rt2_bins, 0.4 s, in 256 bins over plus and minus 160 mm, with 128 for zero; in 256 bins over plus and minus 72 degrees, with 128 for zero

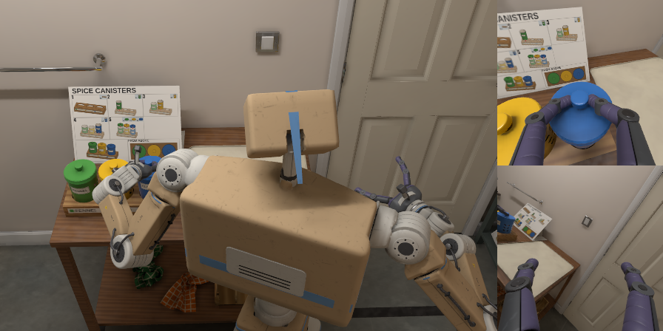R 356 -179 374, 66 75 -7, 70 -57 43, 126, tips 0 -74 146, 0 74 147. L 302 573 197, 84 18 -51, 21 -98 0, 21, tips 0 18 146, 0 -19 147. Base. Camera -784 -208 1457, 67 25 -70, 37 -93 1

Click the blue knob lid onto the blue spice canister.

0 128 127 128 128 128 128 0 128 128 128 128 128 128 126 127 119 128 127 128 243 128 128 128 128 128 128 128 128 128
